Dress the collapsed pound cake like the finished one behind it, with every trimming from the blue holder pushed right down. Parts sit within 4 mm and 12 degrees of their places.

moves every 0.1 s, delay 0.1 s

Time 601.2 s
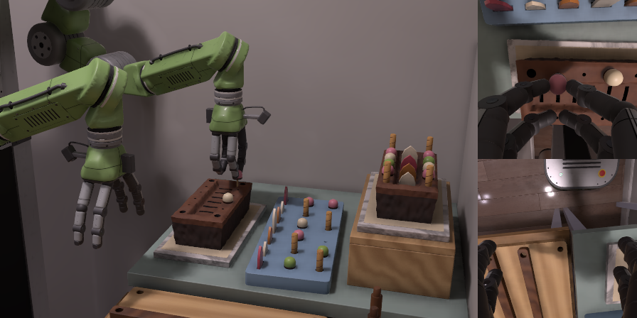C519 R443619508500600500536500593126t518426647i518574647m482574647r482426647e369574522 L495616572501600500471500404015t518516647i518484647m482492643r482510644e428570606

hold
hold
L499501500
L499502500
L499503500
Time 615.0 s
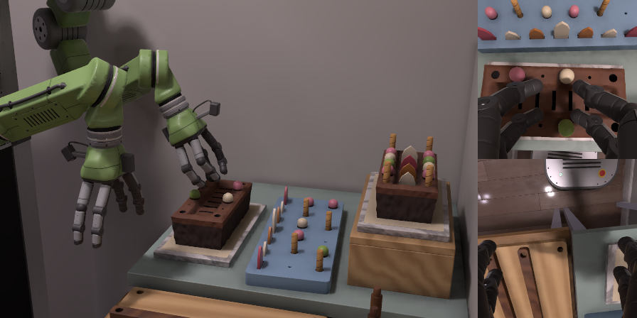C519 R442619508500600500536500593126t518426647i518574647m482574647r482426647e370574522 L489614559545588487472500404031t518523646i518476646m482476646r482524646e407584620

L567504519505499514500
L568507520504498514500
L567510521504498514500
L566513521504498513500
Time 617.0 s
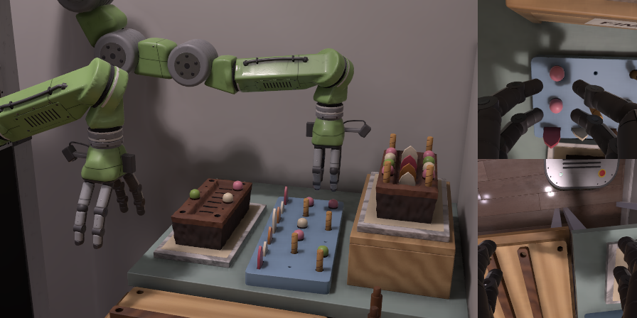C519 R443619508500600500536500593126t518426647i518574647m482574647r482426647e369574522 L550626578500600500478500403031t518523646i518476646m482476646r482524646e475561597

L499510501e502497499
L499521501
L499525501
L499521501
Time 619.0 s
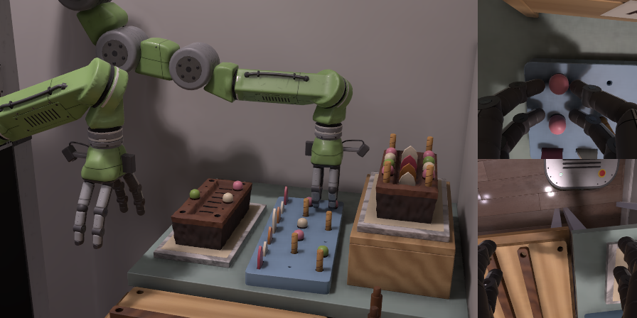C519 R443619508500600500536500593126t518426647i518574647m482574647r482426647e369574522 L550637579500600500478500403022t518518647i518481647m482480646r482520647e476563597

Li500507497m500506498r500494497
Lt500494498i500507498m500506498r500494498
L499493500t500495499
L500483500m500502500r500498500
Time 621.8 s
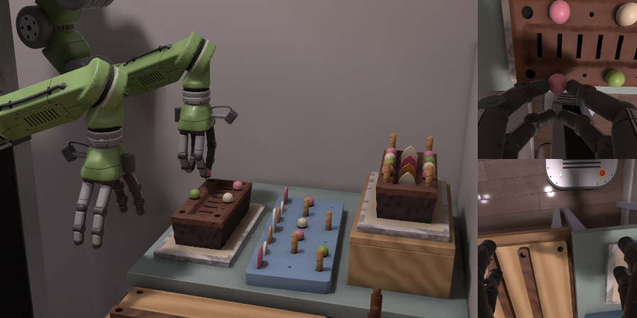C519 R443619508500600500536500593126t518426647i518574647m482574647r482426647e369573522 L478617577500600500472500404015t518516647i518484646m482492644r482509644e413573613

L500512500
L500512500
L499509500
L499504500500500499500
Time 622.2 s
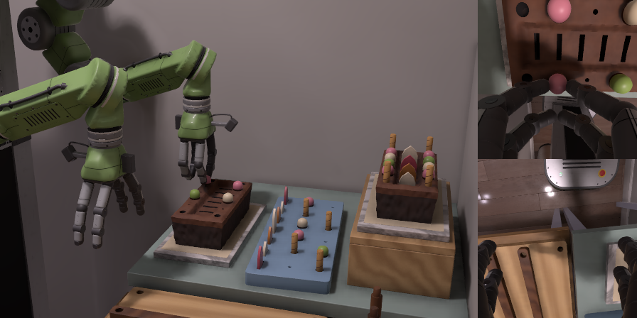C519 R443619508500600500536500593126t518426647i518574647m482574647r482426647e369573522 L478622576499600500472500404015t518516647i518484646m482492644r482509644e413575613

L499501500
hold
hold
Lt500497499i500504499
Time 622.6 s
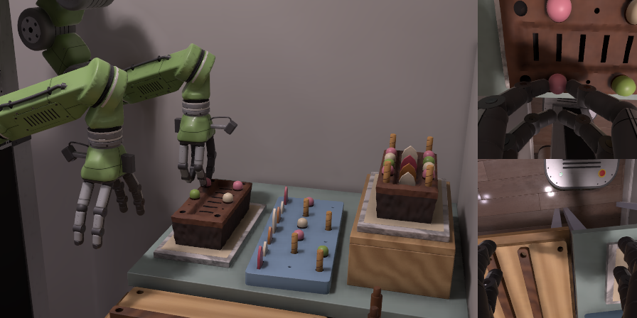C519 R443619508500600500536500593126t518426647i518574647m482574647r482426647e369573522 L478623576500600500472500404017t518516647i518483646m482492644r482509644e412576614

Lt500499500i500501500
Lt500501500i500499500m500499500r500501500
Lt500502500i500498500m500498500r500502500
Lt500502500i500498500m500497500r500503500
Lt500503500i500497500m500496500r500504500
Lt500506500i500494500m500490502r500510502
Lm500489502r500510502
Li500497500m500490502r500509502
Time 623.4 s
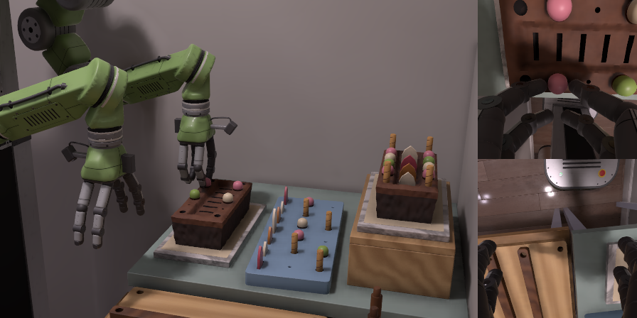C519 R443619508500600500536500593126t518426647i518574647m482574647r482426647e369573522 L478623577500600500472500404025t518521647i518480646m482487644r482514644e412576614

hold
L500494500r500503501
L499485501
L507480494499500499500
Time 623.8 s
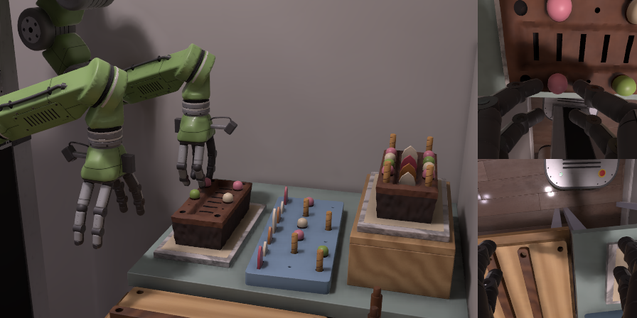C519 R443619508500600500536500593126t518426647i518574647m482574647r482426647e369573522 L478622577500600500472500404031t518524647i518477646m482478646r482522646e412576614

L521483481498499496500m500499500r500501500
L535489468497499493500
L544494460497499491500
L549498455496499489500
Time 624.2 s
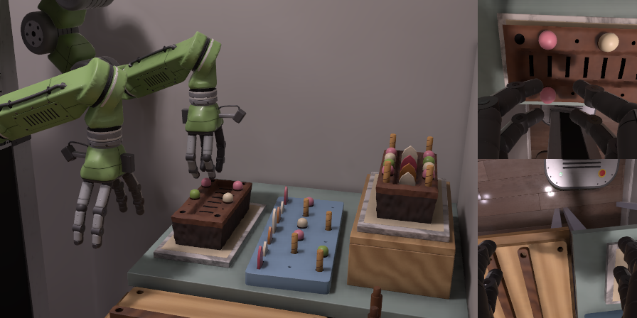C519 R442619508500600500536500593126t518426647i518574647m482574647r482426647e369573522 L485616570505600498472500404031t518524647i518477646m482477646r482523646e419574609

L551501454496499487500
L551503455496498486500
L550505455496498486500
L550507455496499486500
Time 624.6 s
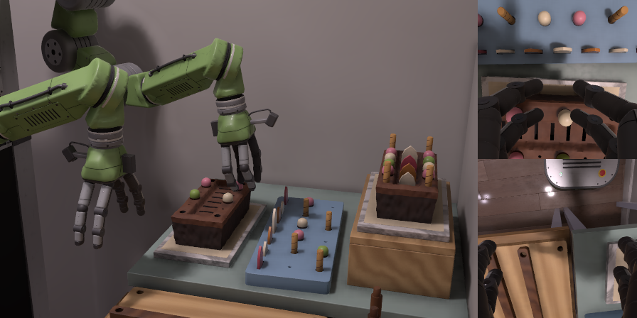C519 R443619508500600500536500593126t518426647i518574647m482574647r482426647e369573522 L507616551520598494474500403031t518524647i518477646m482477646r482523646e434575598

L549509454496499486500
L550510455496499485500
L549510456496499486500
L543509462497499487500
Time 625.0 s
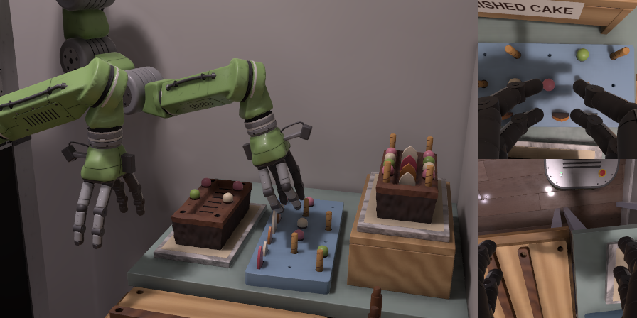C519 R443619508500600500536500593126t518426647i518574647m482574647r482426647e369573522 L528620532537592491476500403031t518524647i518477646m482477646r482523646e446575586

L533507469497499489500
L520504480498500491500
L509501492
hold
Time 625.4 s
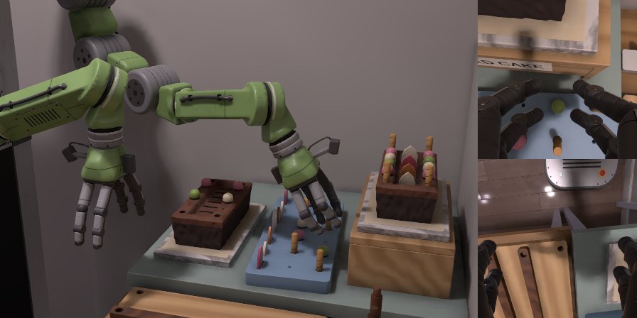C519 R443619507500600500536500593126t518426647i518574647m482574647r482426647e369573522 L543623519550586489478500403031t518524647i518477646m482477646r482523646e454572577

L499499501499500499500
hold
L500506501
L500517502
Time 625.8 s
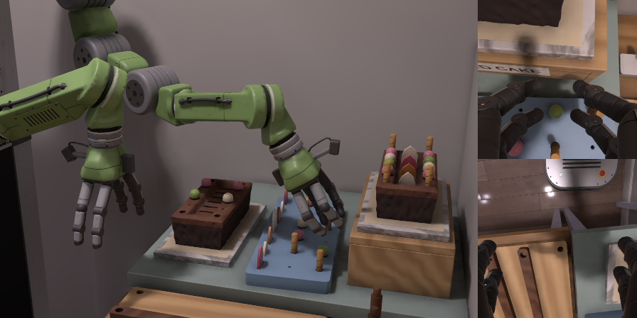C519 R443619508500600500536500593126t518426647i518574647m482574647r482426647e369573522 L543623518552585488477500403031t518524647i518477646m482477646r482523646e454573577

L500523502
L499522501
L499517501
L499512501
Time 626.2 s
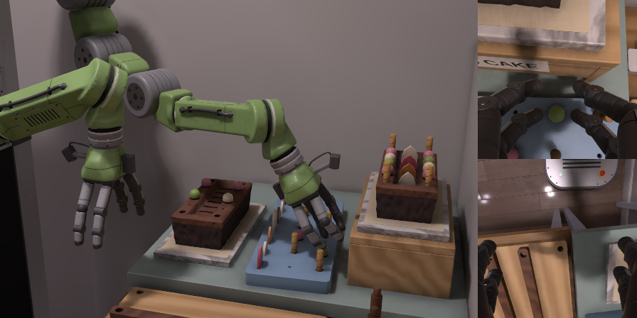C519 R443619507500600500536500593126t518426647i518574647m482574647r482426647e369573522 L544631518552585488477500403031t518524647i518477646m482477646r482523646e454575577

L499506501
hold
hold
hold
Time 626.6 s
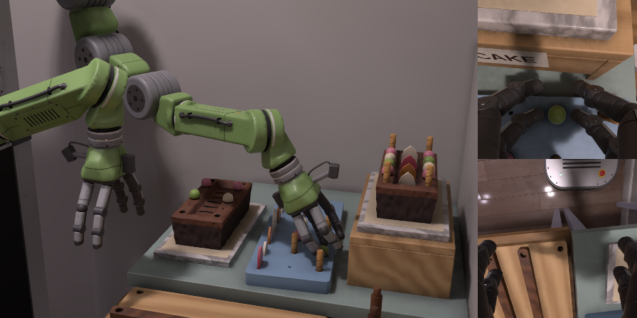C519 R443619508500600500536500593126t518426647i518574647m482574647r482426647e369573522 L544634518552585488477500403031t518524647i518477646m482477646r482523646e454575577

L499501501t500494499i500505500m500505500r500495500
Lt500488499i500511500m500510500r500489500
L499501501t500488500i500512500m500511500r500489500
Lt500498499i500504499m500503499r500497499
Lt500499498i500505497m500506497r500494497
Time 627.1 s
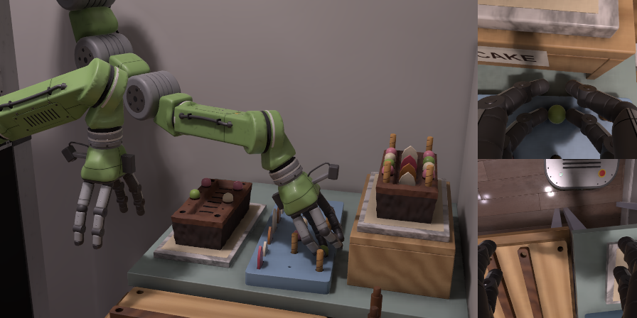C519 R443619508500600500536500593126t518426647i518574647m482574647r482426647e369573522 L544635519552585488477500403013t518514646i518485647m482483647r482517647e454576577

Lm500507497r500493497
Lt500495499i500506498m500510497r500490497
hold
hold
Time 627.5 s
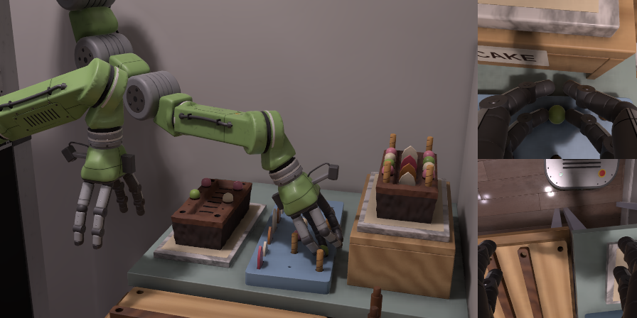C519 R443619508500600500536500593126t518426647i518574647m482574647r482426647e369573522 L544635519552585488477500403006t518512644i518490644m482484646r482516646e454576577

Li500501500
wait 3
L500498500
L500488500
L499478501
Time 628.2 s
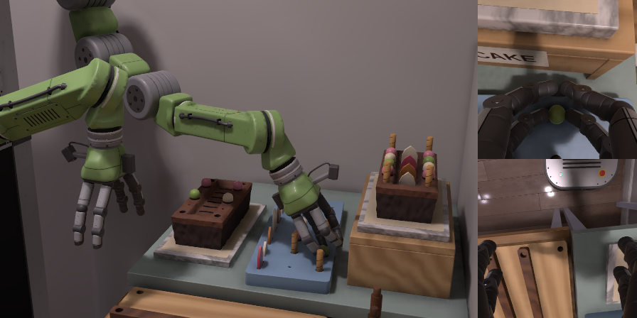C519 R443619508500600500536500593126t518426647i518574647m482574647r482426647e369573522 L544635518552585488477500403001t518509644i518493644m482484646r482516646e454576577

L494474506500506500500
L486477513500514500500
L478480521500524500500
L472483526500531500500
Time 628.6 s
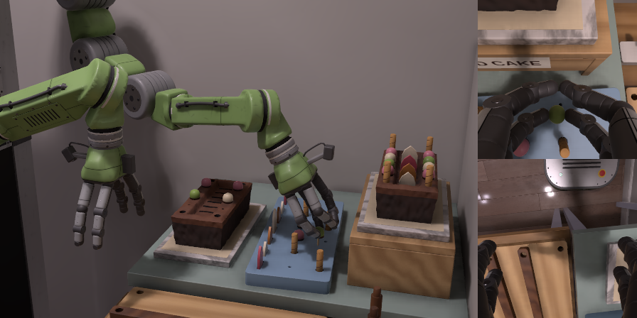C519 R443619507500600500536500593126t518426647i518574647m482574647r482426647e369573522 L540625521550585481465500406001t518509644i518493644m482484646r482516646e451576581

L467485531500535501500
L464486534500537501500
L462487535500537500500
L461489535500538500500
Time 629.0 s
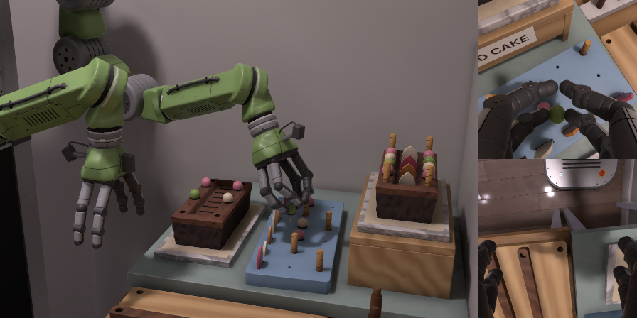C519 R443619508500600500536500593126t518426647i518574647m482574647r482426647e369573522 L524618535533585458421500439000t518509644i518493644m482484646r482516646e438582599

L461490535500538500500
L461490535501538501500
L462491534501538501500
L465492532500537501500
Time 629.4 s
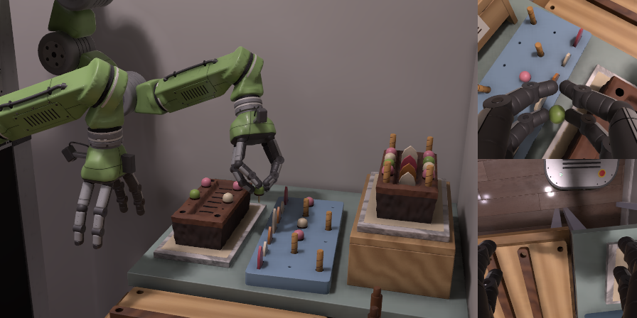C519 R443619508500600500536500593126t518426647i518574647m482574647r482426647e369573522 L508614549507585447401501488000t518509644i518493644m482484646r482516646e433581606

L469495529500535501500
L475497523501529501500
L484503513501518501500
L493507505
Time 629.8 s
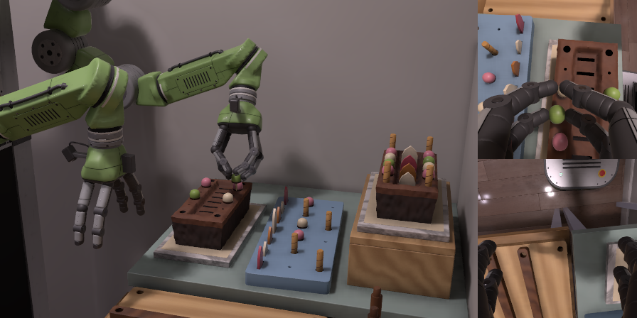C519 R443619508500600500536500593126t518426647i518574647m482574647r482426647e369573522 L498612558488585448403501525000t518509644i518493644m482484646r482516646e433578608

hold
hold
L499500500
hold
hold
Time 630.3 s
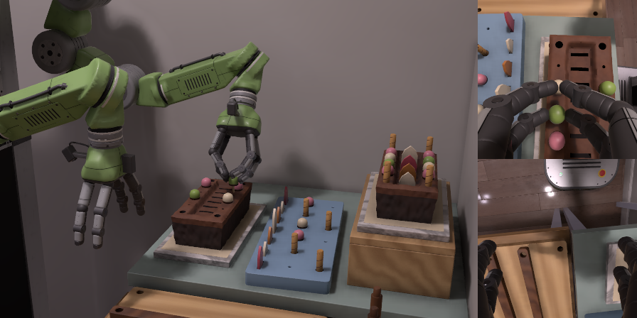C519 R443619508500600500536500593126t518426647i518574647m482574647r482426647e369573522 L497614558485585449404500528000t518509644i518493644m482484646r482516646e433578608

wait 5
L498500501
L498502501
L498504501
L499505500
L499509500
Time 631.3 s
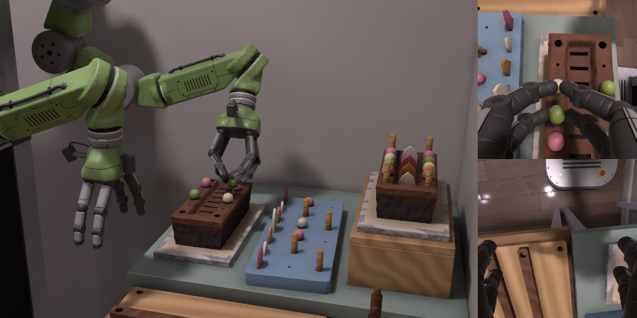C519 R443619508500600500536500593126t518426647i518574647m482574647r482426647e369573522 L496615558485585449404500528000t518509644i518493644m482484646r482516646e432578608

L499512500
L499512501
L499508501
L499504500
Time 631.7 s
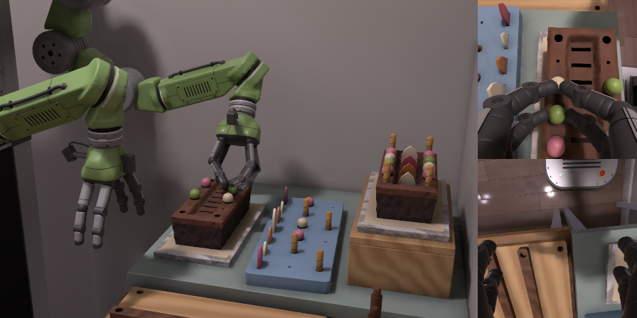C519 R443619508500600500536500593126t518426647i518574647m482574647r482426647e369573522 L497620559485585449404500528000t518509644i518493644m482484646r482516646e432580608

L499501500
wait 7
Lt500501500i500499500m500507497r500492497
Lt500506501i500493502m500502499r500498499
Lt500512502i500487503m500495500r500505500
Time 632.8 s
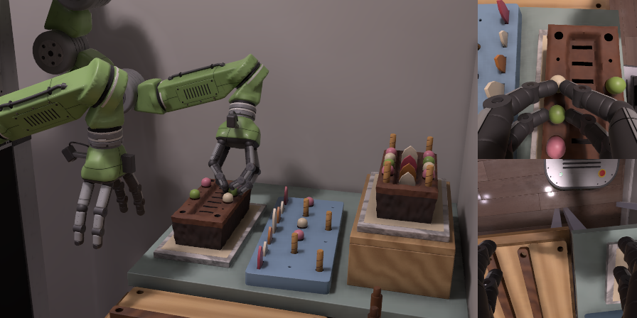C519 R443619508500600500536500593126t518426647i518574647m482574647r482426647e369573522 L497621558486585449404500528001t518509644i518493644m482484646r482516646e432580608

Lt500513502i500485503m500493501r500507501
Lm500493500r500507500
Lm500496500
Lt500501500i500498500r500502500
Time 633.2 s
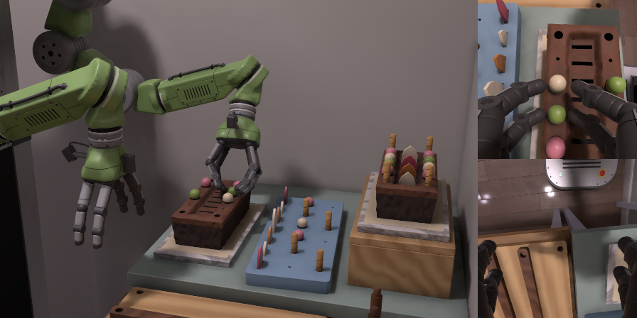C519 R443619508500600500536500593126t518426647i518574647m482574647r482426647e369573522 L496621558485585449404500528028t518523646i518479647m482478646r482522647e432581608

hold
hold
L499498500
L499493500
L499485500
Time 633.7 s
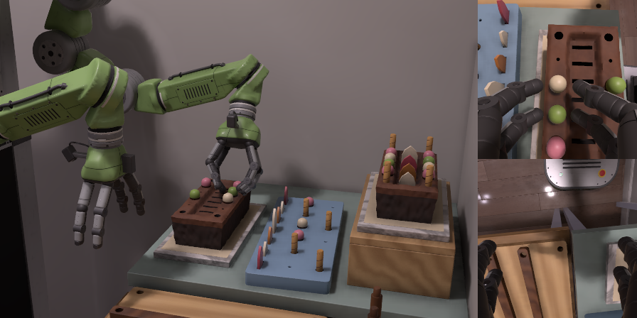C519 R443619508500600500536500593126t518426647i518574647m482574647r482426647e369573522 L497621558485585449404500528031t518523646i518477647m482476646r482524647e432580608

L503483500501504500500
L511487499504512499500
L521494497507521497500
L528499495509527495500
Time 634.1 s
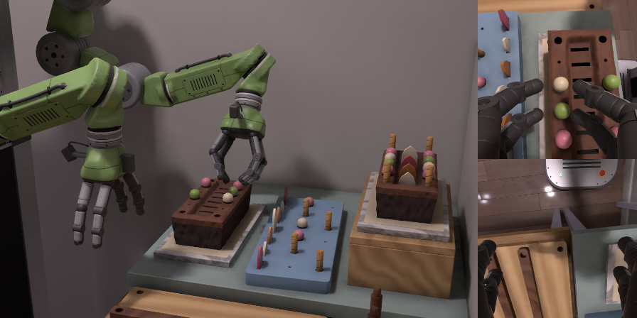C519 R443619508500600500536500593126t518426647i518574647m482574647r482426647e369573522 L499615558481587454408500538031t518523646i518477647m482476646r482524647e436577607

L532503494509530493500
L534505493509532492500
L533507492509534490500
L533507492508534489500
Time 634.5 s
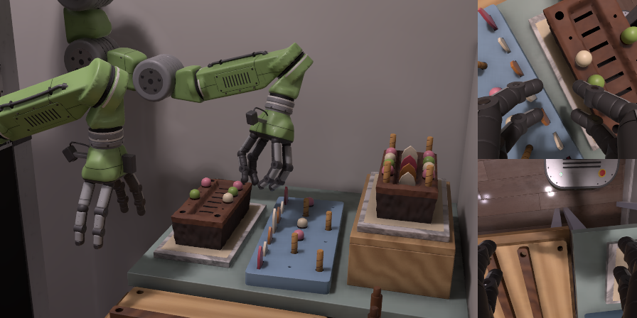C519 R443619508500600500536500593126t518426647i518574647m482574647r482426647e369573522 L515618556474594479438500578031t518523646i518477647m482476646r482524647e459569596

L532508493507534488500
L532508492505534487500
L530509492503534486500
L528509493502533486500e506502488
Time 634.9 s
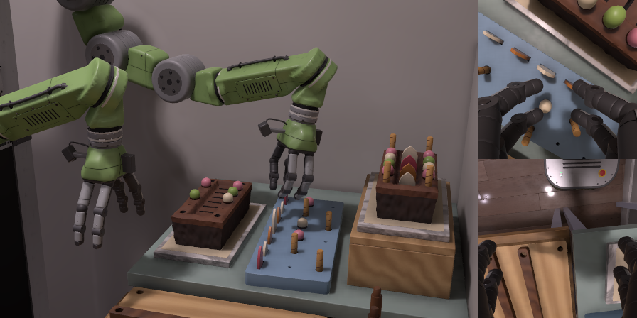C519 R443619508500600500536500593126t518426647i518574647m482574647r482426647e369573522 L527621553482598496476500597031t518523646i518477647m482476646r482524647e468569589

L524509494500531487500
L521507495499527488500
L515506496499520491500
L508503498499510494500
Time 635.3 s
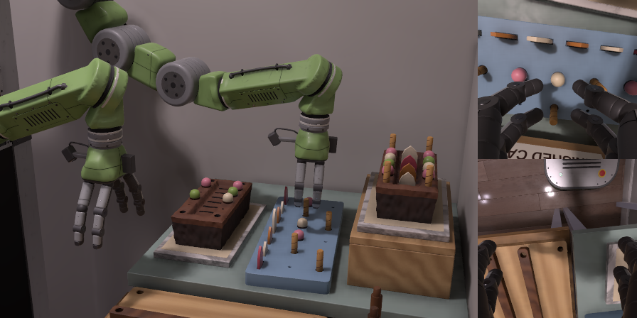C519 R443619508500600500536500593126t518426647i518574647m482574647r482426647e369573522 L537624551497600500518500598031t518523646i518477647m482476646r482524647e470569585

hold
L499500501
hold
L498504501500500500500
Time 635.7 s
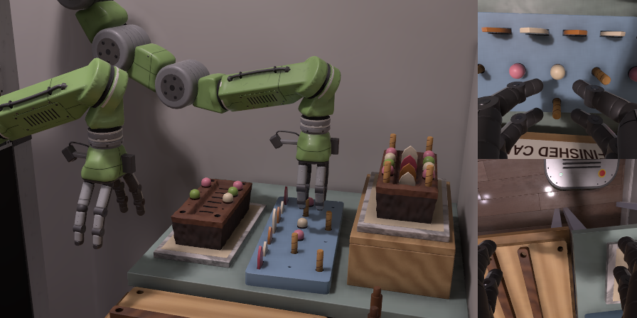C519 R443619508500600500536500593126t518426647i518574647m482574647r482426647e369573522 L539625550500600500523500597031t518523646i518477647m482476646r482524647e470571585

L498515501
L498523501
L499524500
L500518500
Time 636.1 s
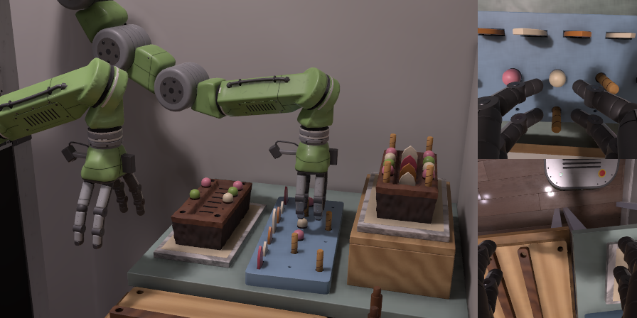C519 R443619508500600500536500593126t518426647i518574647m482574647r482426647e369573522 L538633550500600500523500597031t518523646i518477647m482476646r482524647e469573585

L499512501
L498507501
hold
hold
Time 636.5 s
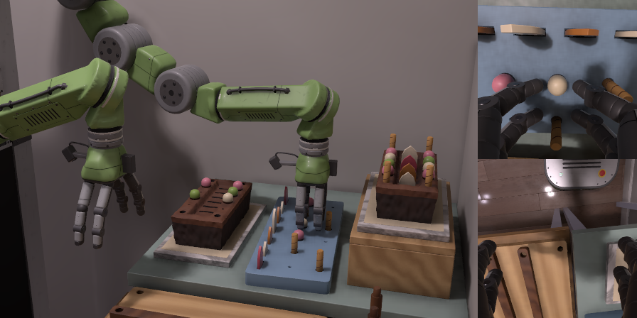C519 R443619508500600500536500593126t518426647i518574647m482574647r482426647e369573522 L538637551500600500523500597031t518523646i518477647m482476646r482524647e469574585

hold
Lt500495500i500505500m500504500r500495500
Lt500490500i500511500m500510500r500489500
Lt500498500i500504499m500503500r500497499
Lt500495498i500509497m500509498r500491497
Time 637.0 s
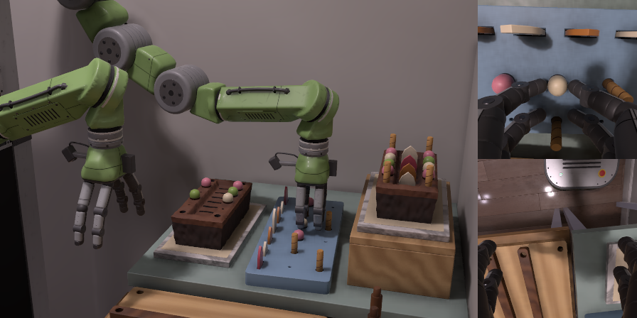C519 R443619508500600500536500593126t518426647i518574647m482574647r482426647e369573522 L538637550500600500523500597019t518517647i518482647m482482646r482518647e469574585

Lt500495497i500508496m500507497r500493497
Lt500494498i500508498m500507498r500493498
L500494500
L500484500
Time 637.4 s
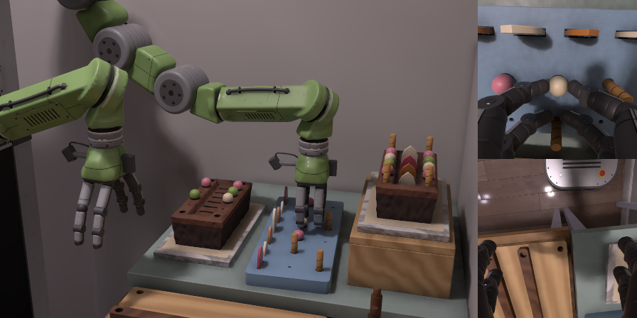C519 R443619508500600500536500593126t518426647i518574647m482574647r482426647e369573522 L538637551500600500523500597017t518517646i518484646m482489644r482511644e469574585

L496474502500501500500t500495499r500499500
L485470506501504500500t500494499i500507498m500501500r500499500
L472468512501507500500
L459468517501511501500t500494498i500508497m500501500r500499500
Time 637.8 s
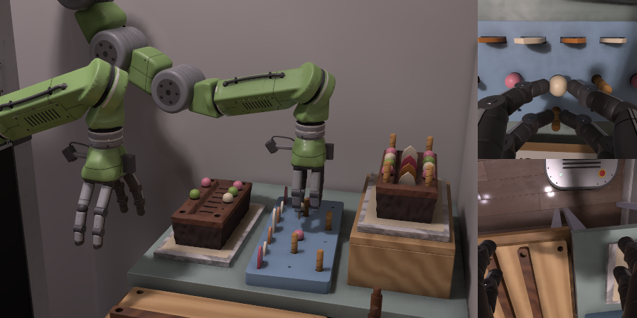C519 R443619508500600500536500593126t518426647i518574647m482574647r482426647e369573522 L533625553501600501528499596016t518517647i518484646m482490644r482509644e465575587

L450469520502514501500
L444472521502516501500
L441477519502516501500
L441483516502517501500
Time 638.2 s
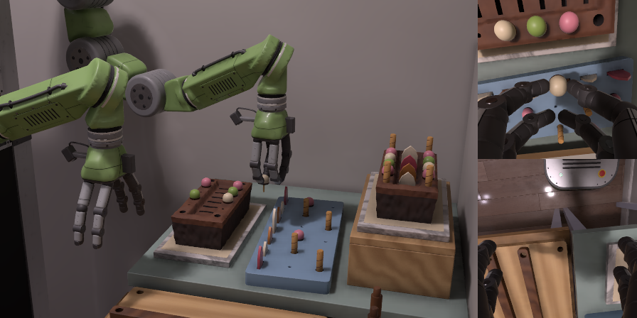C519 R443619508500600500536500593126t518426647i518574647m482574647r482426647e369573522 L512613561502600502547498588016t518516646i518484646m482491644r482509644e447577594

L443491512501517501500
Re500501500 L445499506500517502500e455493521
L451506502499515502500
L460509500498513502500
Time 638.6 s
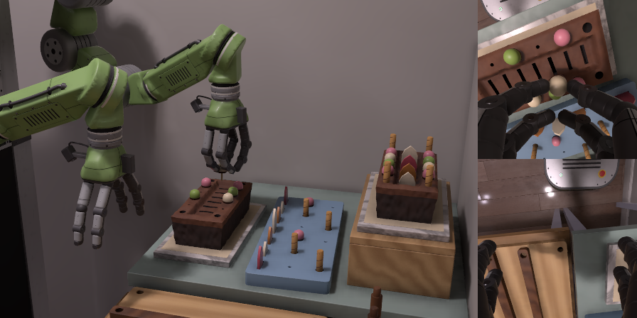C519 R443619508500600500536500593126t518426647i518574647m482574647r482426647e369573522 L492611564502600502564497577016t518516646i518484646m482491644r482509644e433577601

L471512499499510502500
L486510499500506502500
L496508500
hold
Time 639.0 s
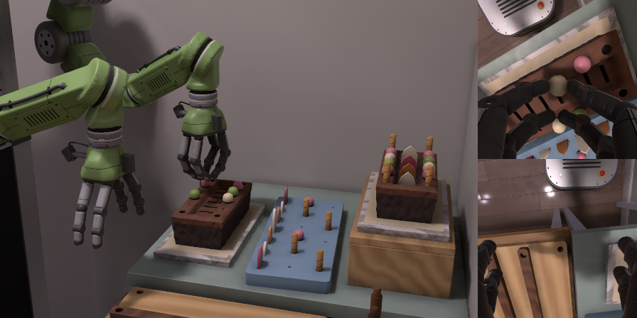C519 R443619508500600500536500593126t518426647i518574647m482574647r482426647e369573522 L483615563501600500573499569016t518516646i518484646m482491644r482509644e424579606

L499502500
L499500500
hold
L499500501
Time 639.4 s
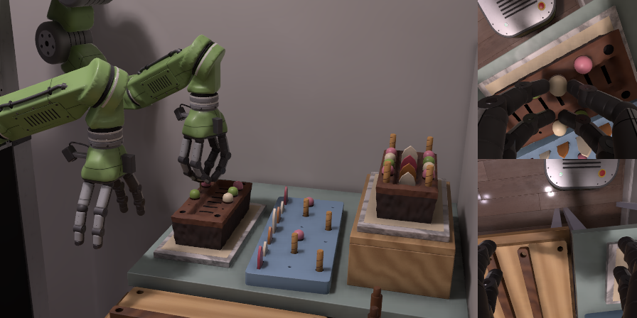C519 R443619508500600500536500593126t518426647i518574647m482574647r482426647e369573522 L483616563500600500573500569016t518516646i518484646m482491644r482509644e424579606

L498502501
L498504501
L499505500e498501502
L500507500e498501502
